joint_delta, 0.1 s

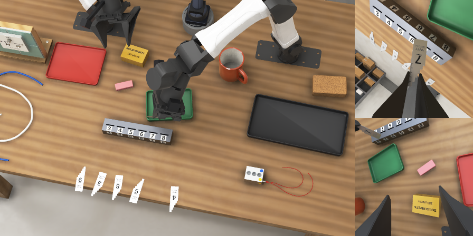R joints 65 -60 139 70 107 -119, 203 -198 156, 47 31 -83, 7 -95 -32, 75. L joints 46 15 95 34 104 61, 387 -36 120, 57 -25 -78, -19 89 -42, 15. Camera 992 239 1647, -37 -13 -92, -21 98 -5

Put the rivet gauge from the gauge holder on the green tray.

L480486524500439545496
